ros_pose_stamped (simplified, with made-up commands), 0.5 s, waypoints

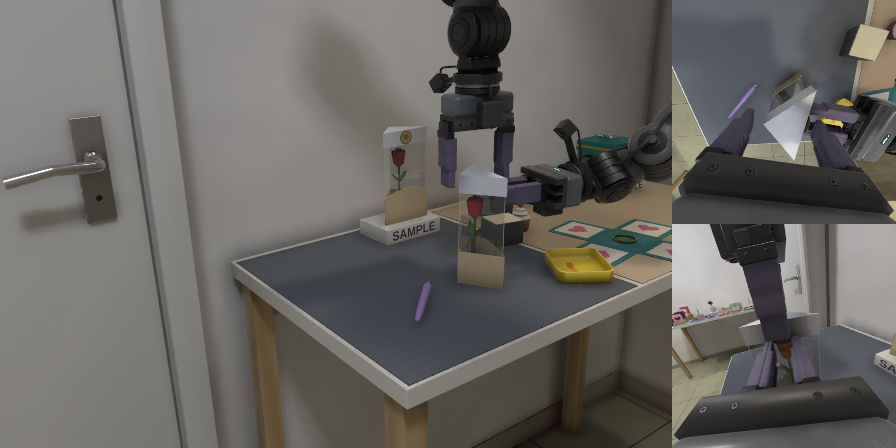R 321 18 139, 26 97 0, 97 -26 0, 24. L 328 57 173, 0 1 -100, -25 -97 0, 80. Base. Camera -328 713 408, 81 -50 -32, -54 -84 -5
right_pose: {position: {x: 0.3207, y: 0.0180, z: 0.1389}, orientation: {x: -0.560, y: -0.432, z: -0.561, w: 0.430}}
right_gripper: {position: 0.0238}
left_pose: {position: {x: 0.3280, y: 0.0569, z: 0.1734}, orientation: {x: -0.992, y: 0.128, z: 0.002, w: 0.002}}
left_gripper: {position: 0.0802}
base: {forward: 0.0000, left: 0.0000, turn_left: 0.000}

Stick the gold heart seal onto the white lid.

right_pose: {position: {x: 0.3214, y: 0.0212, z: 0.1423}, orientation: {x: -0.560, y: -0.432, z: -0.561, w: 0.430}}
right_gripper: {position: 0.0225}
left_pose: {position: {x: 0.3280, y: 0.0571, z: 0.1734}, orientation: {x: -0.992, y: 0.128, z: 0.002, w: 0.002}}
left_gripper: {position: 0.0772}
base: {forward: 0.0000, left: -0.0001, turn_left: 0.000}
